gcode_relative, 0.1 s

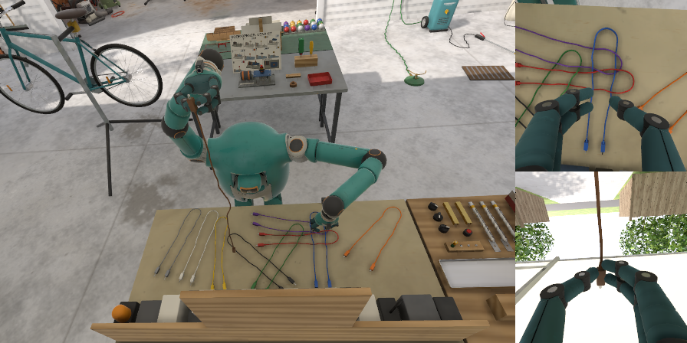R 483 -25 1710, 100 1 9, -1 100 1, 5, tips 0 -12 145, 12 9 146, -12 11 147. L 370 311 994, -22 -5 -97, -2 100 -5, 22, tips 0 20 145, 12 -19 146, -12 -19 146. Base. Camera 978 149 2038, -67 -8 -74, -2 100 -10

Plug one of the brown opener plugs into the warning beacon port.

T1 G91 G1 X0.0 Y0.0 Z0.0 A0.0 B0.0 C0.0 S0.0
T2 G91 G1 X0.0 Y0.0 Z0.0 A0.0 B0.0 C0.0 S21.9
